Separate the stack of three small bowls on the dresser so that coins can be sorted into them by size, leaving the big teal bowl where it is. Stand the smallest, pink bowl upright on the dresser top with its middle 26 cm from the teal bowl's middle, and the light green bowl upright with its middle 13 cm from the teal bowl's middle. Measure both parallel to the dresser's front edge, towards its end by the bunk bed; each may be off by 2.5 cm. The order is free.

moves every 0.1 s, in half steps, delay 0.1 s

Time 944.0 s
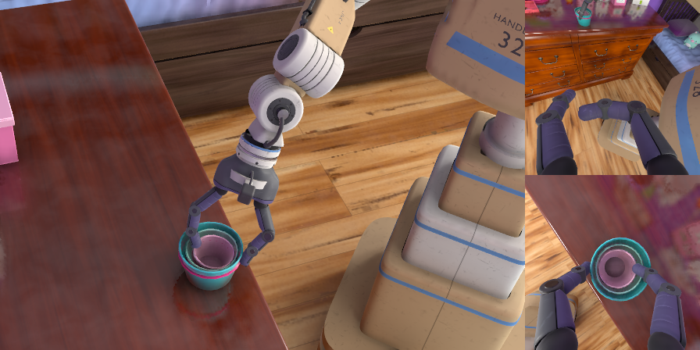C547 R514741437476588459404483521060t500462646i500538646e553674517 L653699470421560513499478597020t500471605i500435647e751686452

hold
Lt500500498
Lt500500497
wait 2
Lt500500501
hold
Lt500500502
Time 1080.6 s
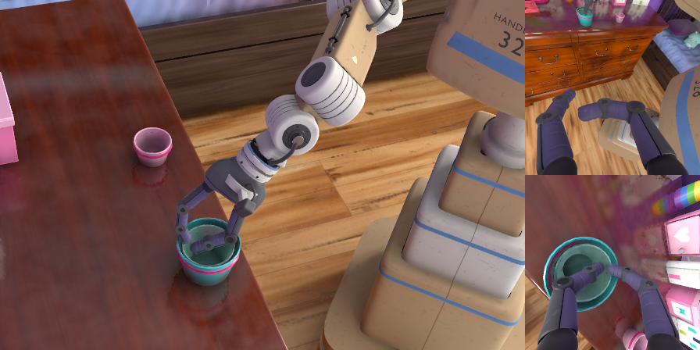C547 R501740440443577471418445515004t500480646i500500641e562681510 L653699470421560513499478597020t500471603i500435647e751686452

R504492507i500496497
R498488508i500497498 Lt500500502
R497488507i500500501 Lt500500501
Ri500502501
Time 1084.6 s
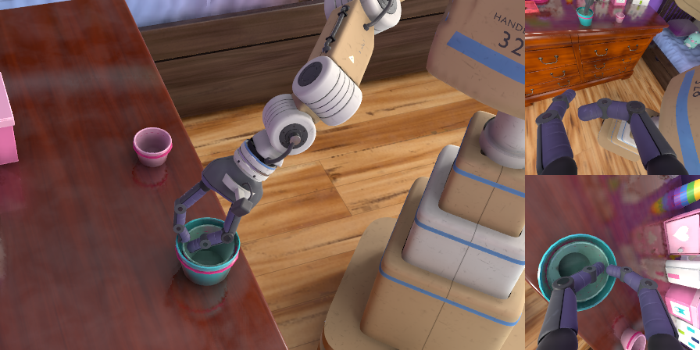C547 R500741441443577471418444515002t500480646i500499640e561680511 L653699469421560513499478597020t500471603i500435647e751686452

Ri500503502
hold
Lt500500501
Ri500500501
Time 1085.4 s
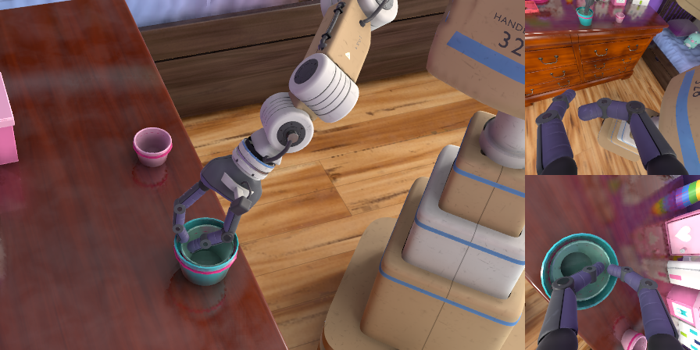C547 R500741441445578470417447515004t500480646i500500641e559679512 L653699470421560513499478597020t500471604i500435647e751686452

R502500508498498497500i500497497
Ri500496497 Lt500500501
R503498505501500497500
R503498505i500495497 Lt500500501
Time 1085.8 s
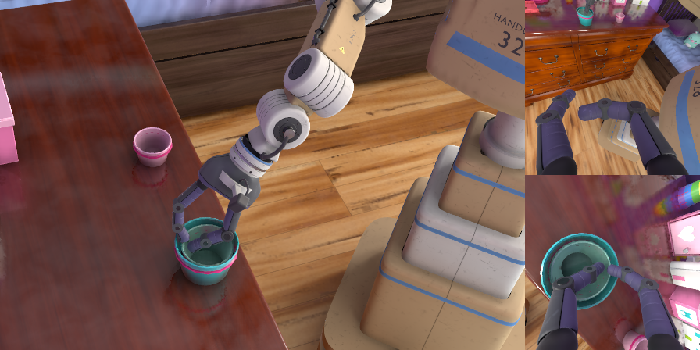C547 R499741441447579469415449515003t500480646i500499640e559679513 L653699470421560513499478597020t500471605i500435647e751686452

Ri500495498
Lt500500499
Ri500495499 Lt500501498
Ri500495499
R501502506498500497500
Ri500496499 Lt500500501
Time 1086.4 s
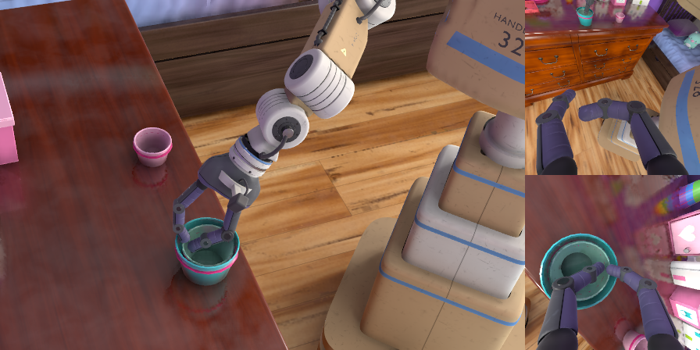C547 R499741441448579469415450516002t500480646i500498641e559679513 L653699470421560513499478597021t500472603i500435647e751686452

Ri500497498
Ri500498498 Lt500499502
Ri500499498
Ri500500498
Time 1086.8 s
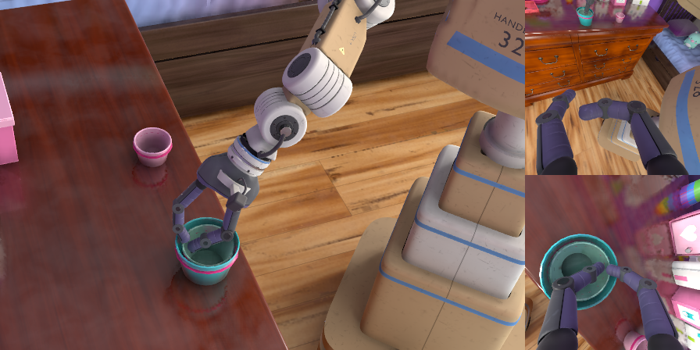C547 R499741441448579469415450516002t500480646i500499640e559679513 L653699469421560513499478597020t500471605i500435647e751686452

Rt500505501i500496495 Lt500500498
Ri500493494 Lt500501497
Rt500506501i500492494
Rt500507500
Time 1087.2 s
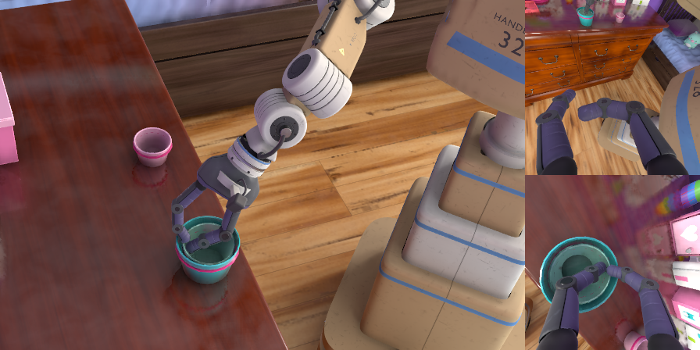C547 R500741441448579469415450516000t500483648i500499639e559680513 L653699469421560513499478597020t500472603i500435647e751686452

Rt500507500i500494496
Rt500509498i500493495 Lt500500501
Rt500512496
Rt500514494 Lt500499502
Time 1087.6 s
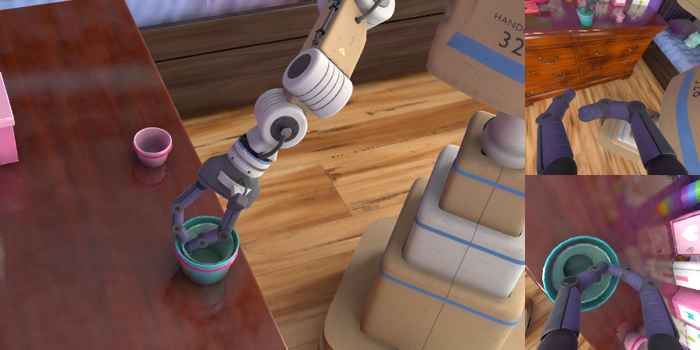C547 R500741441448580469414450515000t500486648i500502640e559680513 L653699469421560513499478597020t500472603i500435647e751686452

R501498506t500514494 Lt500499502
Rt500515493
Rt500514493i500491495
Rt500514493i500491495 Lt500501498
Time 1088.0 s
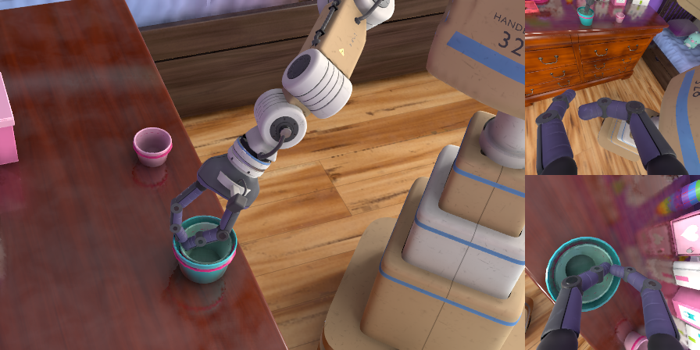C547 R500741441448580469415451516000t500491646i500504641e559680513 L653699469421560513499478597020t500471605i500435647e751686452

hold
hold
R502498508t500498502
R502498511t500497502
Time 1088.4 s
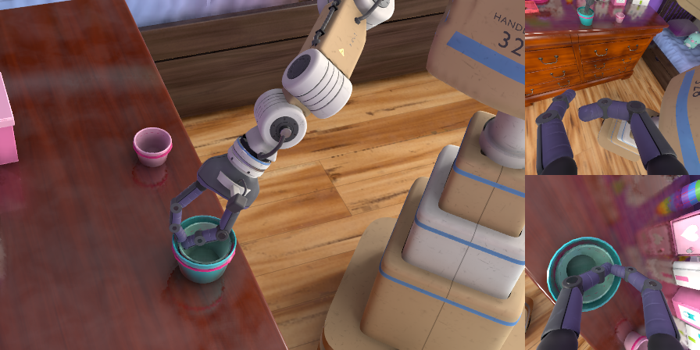C547 R500741441448580469415450516000t500492646i500505641e558679513 L653699469421560513499478597021t500472603i500435647e751686452

R502498511t500497502 Lt500500501
Rt500499501i500492495 Lt500499502
R502500508t500501500
Rt500503499
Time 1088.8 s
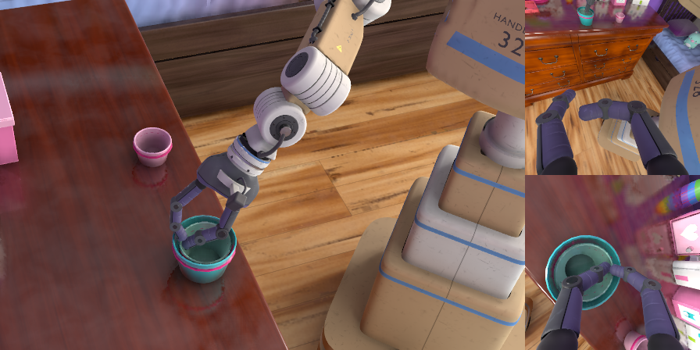C547 R499741441448579469415450516000t500489647i500504641e557678514 L653699470421560513499478597020t500471605i500435647e751686452

Rt500505497
Rt500506496 Lt500501498
R502498508499500498500t500507496i500493496
hold
R501496506499500498500
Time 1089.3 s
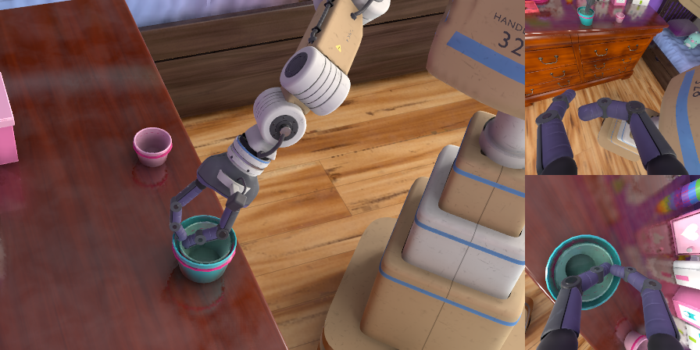C547 R499741442449580468414451516000t500491646i500504641e556678514 L653699469421560513499478597020t500472603i500435647e751686452

R501494506t500501501
R501494506499500498500
Rt500503501 Lt500499501
R504496507497502499500t500504500 Lt500499502
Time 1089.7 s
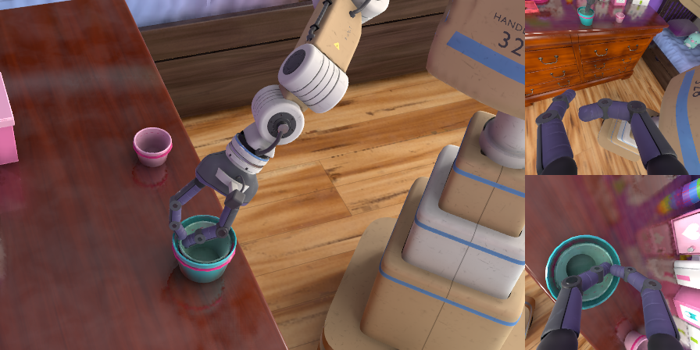C547 R499741442450580468414452516000t500490647i500504641e557678514 L653699470421560513499478597021t500472603i500435647e751686452

R504496507t500506499
Rt500506497
Lt500501498
hold
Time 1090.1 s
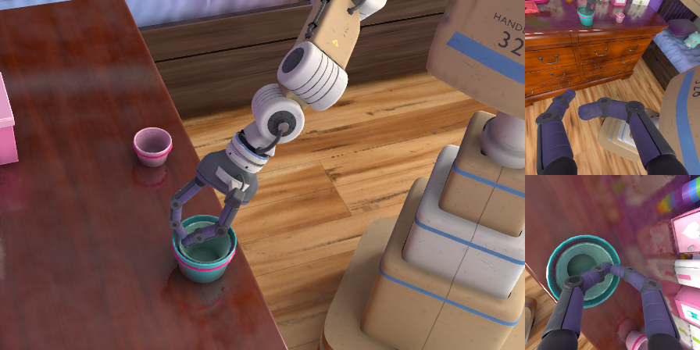C547 R499741442450580468414453517000t500491647i500504641e556677515 L653699470421560513499478597020t500471604i500435647e751686452

hold
R501496506
R501494506499500498500
R501494506498502497500 Lt500499501
hold
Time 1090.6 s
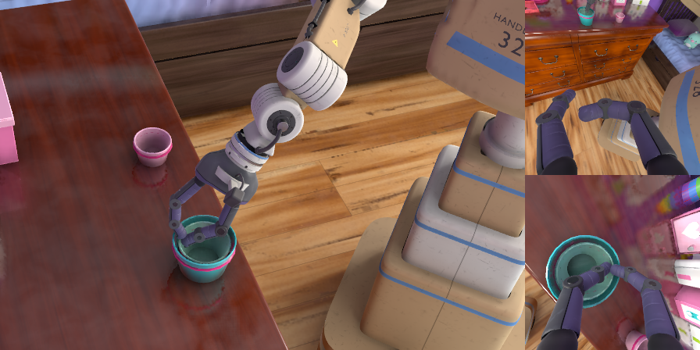C547 R499740442450581467413454518000t500491647i500504641e556677515 L653699470421560513499478597021t500472603i500435647e751686452

R504496507499502498500 Lt500499502
hold
R501494506498500497500 Lt500500501
Lt500501498
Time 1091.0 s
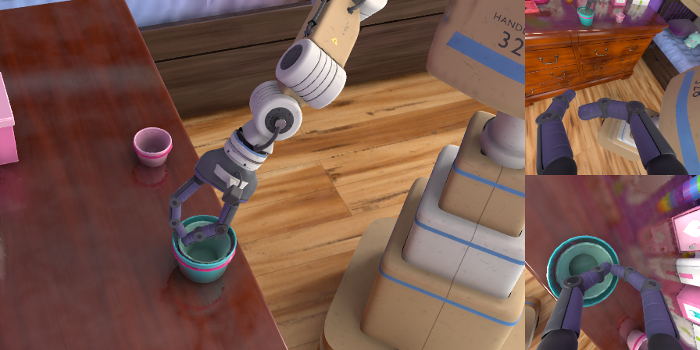C547 R499740442451581467413455519000t500491647i500504641e556677515 L653699470421560513499478597020t500471605i500435647e751686452

R502496508499502498500
hold
hold
hold
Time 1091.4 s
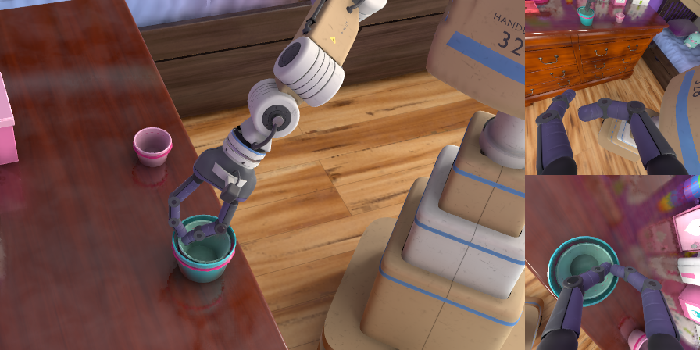C547 R499740442452582467412457520000t500491647i500504641e556677515 L653699470421560513499478597020t500472603i500435647e751686452

Rt500500499 Lt500500501
R503500505502498503500t500501498 Lt500499502
R504504502505496509500
R504506502503494510500t500504497
R505504504501496506500t500506497
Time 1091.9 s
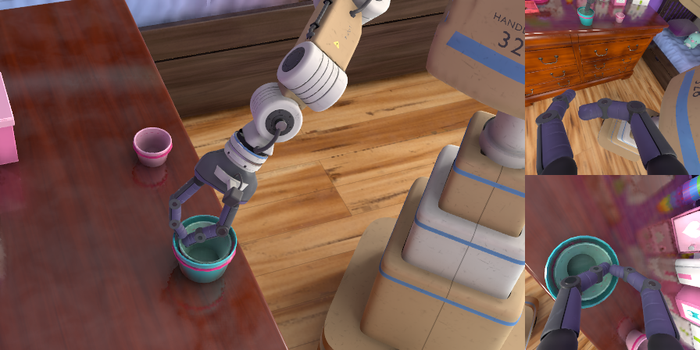C547 R499741441449580468414452516000t500489646i500503640e556678514 L653699469421560513499478597020t500471605i500435647e751686452

Rt500507498 Lt500501498
R503500505t500505499
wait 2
Rt500497499i500499500
Ri500499500 Lt500500501
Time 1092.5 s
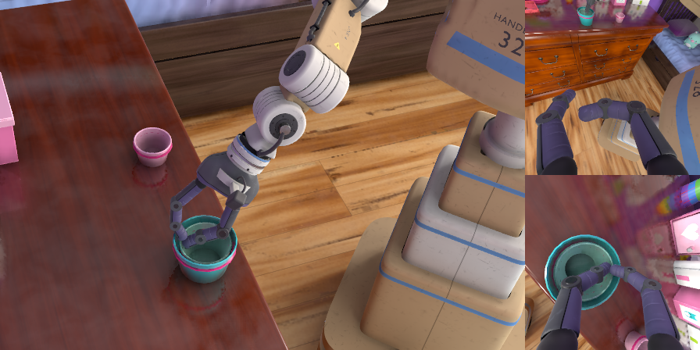C547 R500741441449580468414451516000t500490646i500504640e556678515 L653699470421560513499478597021t500472603i500435647e751686452

Rt500497499i500499500
Rt500496499i500500499 Lt500499502
Rt500494501i500500499
Rt500494501i500500499
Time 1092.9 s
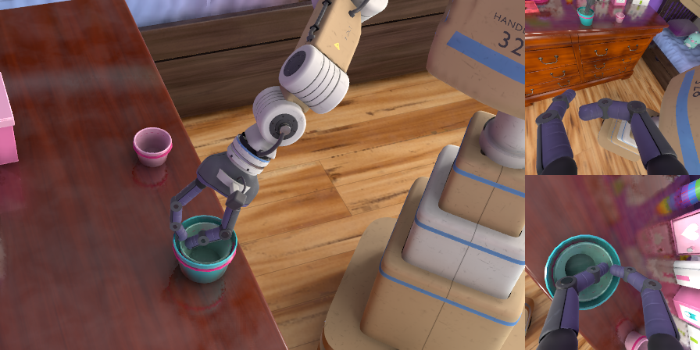C547 R500741441449580468414451516003t500484645i500504640e556678515 L653699470421560513499478597020t500471605i500435647e751686452

Ri500500501 Lt500500498
hold
Lt500501498
hold
R501498506
Lt500500501
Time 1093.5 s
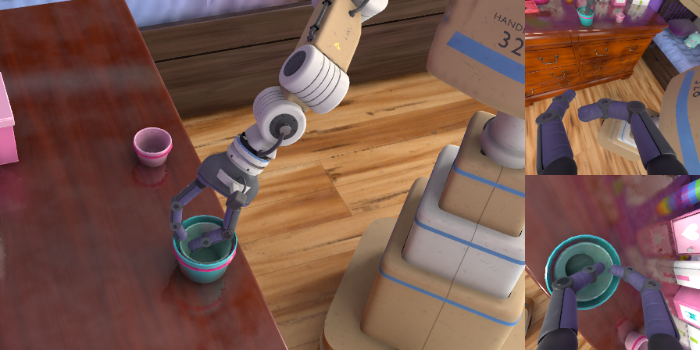C547 R499741441449580468414451516006t500480646i500503641e556678515 L653699470421560513499478597020t500472604i500435647e751686452

Ri500494499
Ri500495500 Lt500499502
Ri500495500
Ri500494499
Ri500493498
Ri500492496 Lt500501498
Ri500491495
hold
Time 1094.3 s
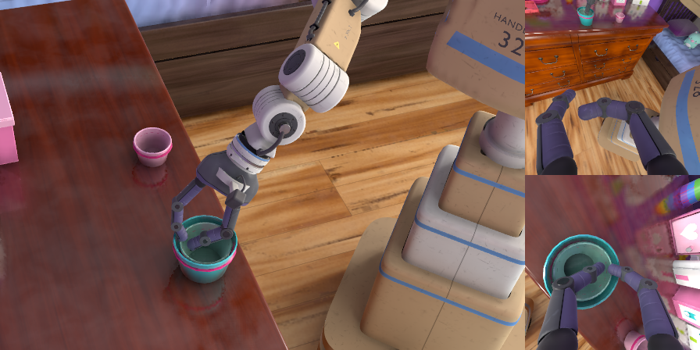C547 R499741442448579468414451516003t500480646i500500642e556678515 L653699470421560513499478597020t500471604i500435647e751686452

Ri500492495
hold
Lt500500501
Ri500495497
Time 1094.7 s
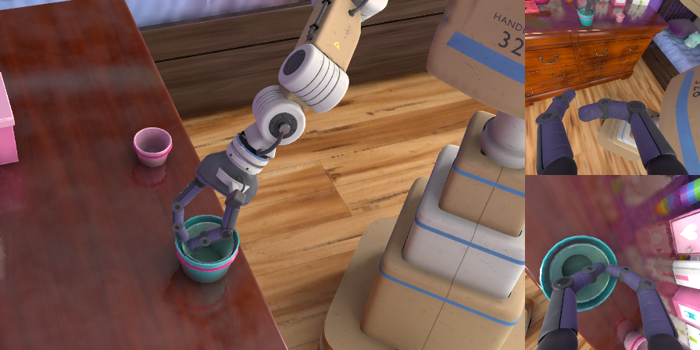C547 R499741441448579468414451516001t500480646i500498640e556678515 L653699470421560513499478597020t500472603i500435647e751686452

Lt500499502
Rt500503501i500495496
hold
Rt500504500 Lt500500498
Rt500504500i500497498 Lt500501498
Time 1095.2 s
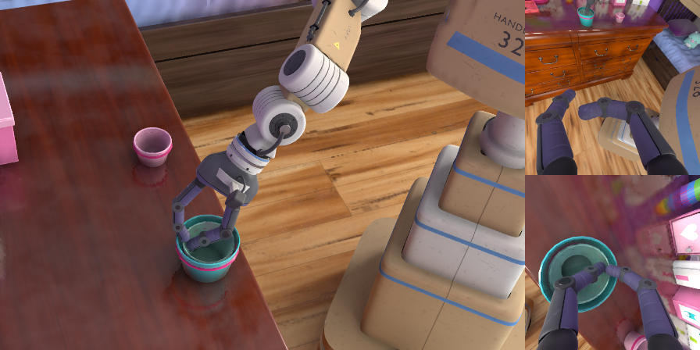C547 R499741441448579468414451516000t500483647i500499640e556678515 L653699470421560513499478597020t500471603i500435647e751686452

Rt500504500
Rt500504500
Rt500506499
Rt500507498 Lt500500501
Rt500509497 Lt500499502
Rt500510496
hold
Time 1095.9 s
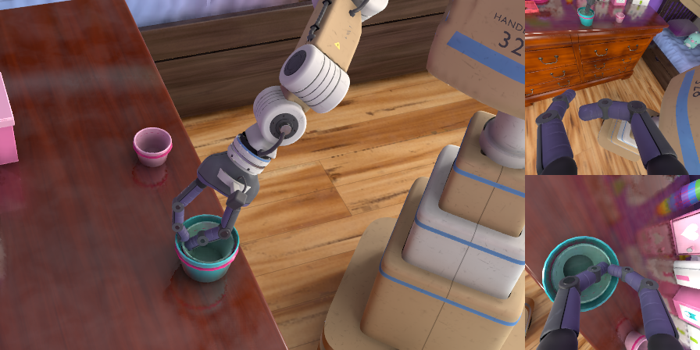C547 R500741441449580468414451516000t500487647i500501641e556678515 L653699469421560513499478597020t500471605i500435647e751686452

Rt500509496
Rt500509496 Lt500501498
hold
Lt500501498
R501498506
R501496506
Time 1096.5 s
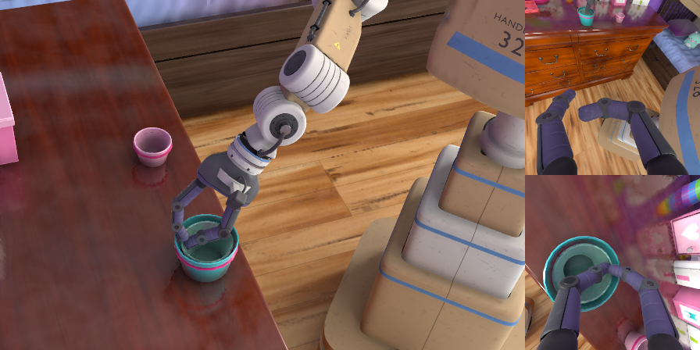C547 R500741441449580468414451516000t500488646i500501641e556678515 L653699469421560513499478597021t500472603i500435647e751686452

Lt500500501
R500494507499500498500 Lt500499502
hold
R501494506499502498500 Lt500499502
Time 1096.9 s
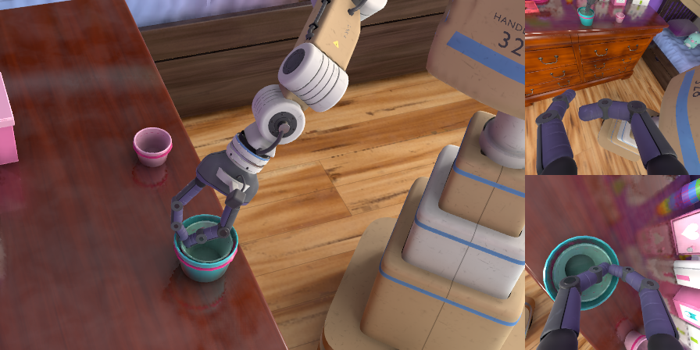C547 R499741442449580468414452516000t500490645i500502641e556677515 L653699470421560513499478597020t500471604i500435647e751686452

Lt500500501
hold
Lt500501498
Lt500501497
hold
Lt500500499
R503496505499500498500
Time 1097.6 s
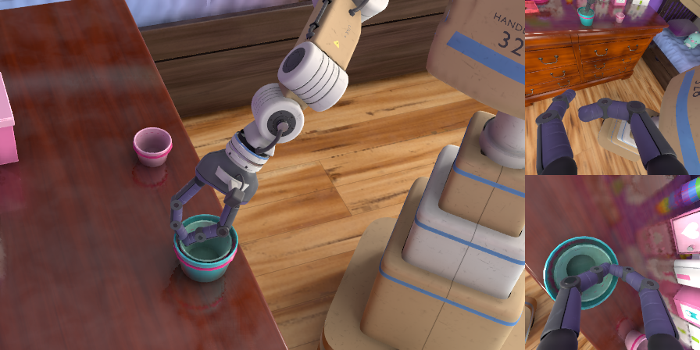C547 R499740442450580468414452517000t500491645i500502642e556678514 L653699470421560513499478597021t500472602i500435647e751686452

R501496506498500497500 Lt500500501
R502496508498502497500
Rt500495502i500494497 Lt500500502
R503494505499502498500t500493503i500495497 Lt500499502
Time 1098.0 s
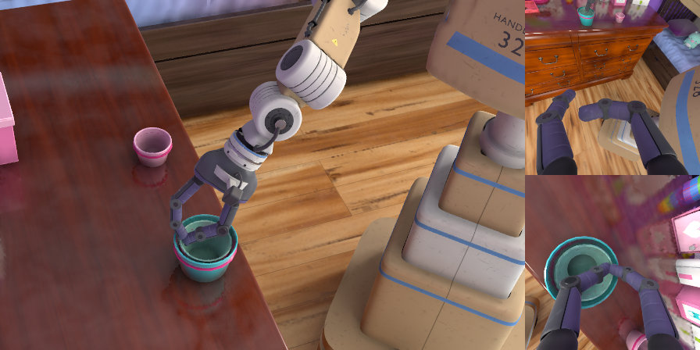C547 R499740442451581468413454518000t500490645i500502642e556678515 L653699470421560513499478597020t500472604i500435647e751686452

R501494506498502497500t500492503
hold
R502496508499500498500t500502499 Lt500500498
R504496507499500498500t500505498
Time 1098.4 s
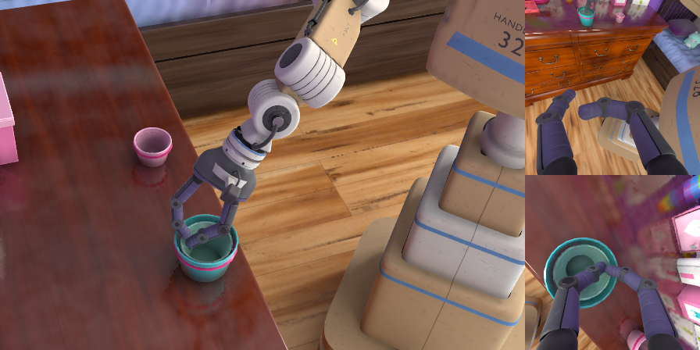C547 R499740442452582467412456519000t500483648i500497639e556678514 L653699470421560513499478597020t500471605i500435647e751686452

Lt500501498
hold
Lt500500501
Rt500497499i500501501
hold
Rt500496499 Lt500500502
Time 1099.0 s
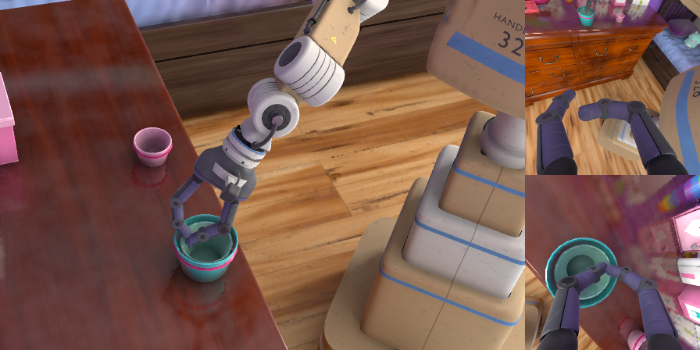C547 R499740442453582467412457519000t500483646i500498639e556677515 L653699470421560513499478597020t500471604i500435647e751686452

Rt500496500i500501501 Lt500500501
hold
Lt500500498
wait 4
Lt500500501
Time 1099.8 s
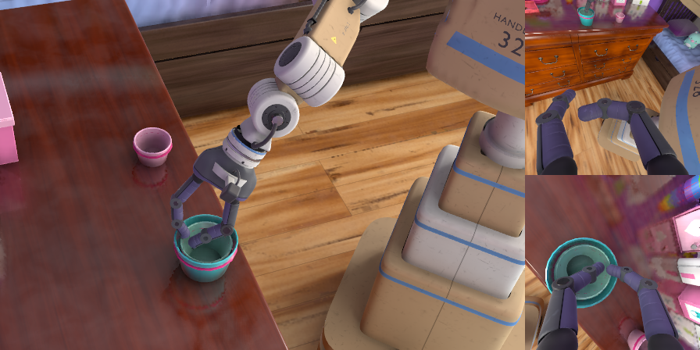C547 R499740442453582467412457519003t500480646i500499640e556677515 L653699470421560513499478597020t500471604i500435647e751686452

Lt500500502
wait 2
R502498508502500508500
R502498508506498515500 Lt500500499
R504498507508498516500 Lt500500498
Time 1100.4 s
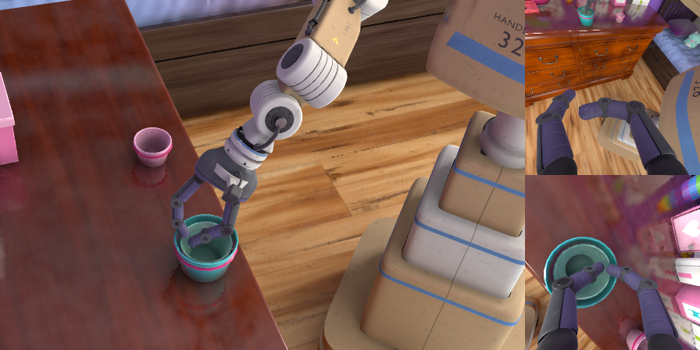C547 R499740442448580469414451518003t500480646i500499640e557677514 L653699470421560513499478597020t500471605i500435647e751686452

R503498505506498515500
R500498507503498510500
R498502508 Lt500500501
R499502505 Lt500500502
